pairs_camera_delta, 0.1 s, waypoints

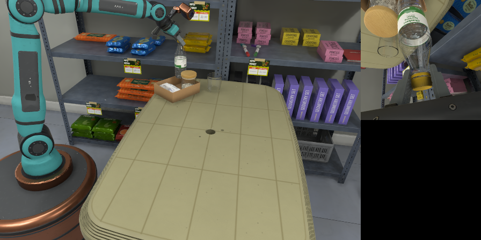R 3 -413 1475, 54 47 70, -54 -44 72, 31. Camera 1405, 0 -85 -53

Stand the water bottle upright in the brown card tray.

position x=+0 y=+17 z=+11 rotation rx=-0.1 ry=+0.6 rz=+0.4 grip=-9
